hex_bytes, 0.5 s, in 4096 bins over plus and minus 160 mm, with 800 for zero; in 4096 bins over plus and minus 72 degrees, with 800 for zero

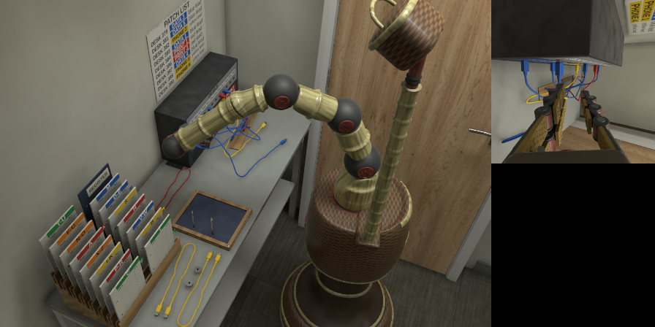R -179 1263 1458, 23 46 86, 13 -89 44, 24. Camera 2308, 0 71 71, 100 0 0

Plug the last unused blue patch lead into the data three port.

80E92D937D30853936D21
